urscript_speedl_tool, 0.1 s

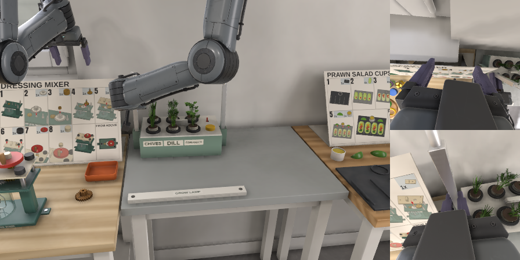R -216 437 1074, -8 49 87, 100 0 9, 15. L -429 285 1112, 0 94 34, 100 0 0, 94. Base. Camera 617, 0 45 89, 100 -1 0

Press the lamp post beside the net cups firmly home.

speedl(in_tool([-0.061, 0.002, 0.034, 0.00, 0.00, 0.00]), a=5) # right
rq_move(255) # right
speedl(in_tool([0.000, 0.000, 0.000, 0.00, 0.00, 0.00]), a=5) # left
rq_move(0) # left
set_base([0.000, 0.000, 0.00])
